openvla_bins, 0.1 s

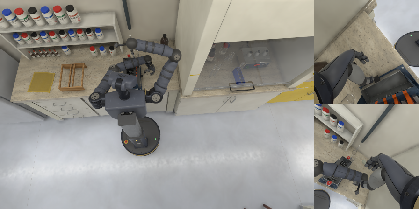R -188 -417 1346, 0 36 93, -10 -93 36, 48, tips 14 15 124, 21 79 126, 4 78 125, -12 79 122, -28 81 109. L -90 -317 1778, -49 34 80, -87 -11 -48, 52, tips 15 -13 125, 24 -80 126, 6 -80 125, -10 -40 66, -22 -39 60. Base. Camera 1690, -1 -36 -93

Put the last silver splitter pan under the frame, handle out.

128 128 128 128 128 128 127 128 128 128 128 128 128 128 128 128 128 128 128 128 128 128 129 128 126 128 128 128 139 128 128 128 128 128 128 128 128 128 128 128 128 128 128 128 128 128 128
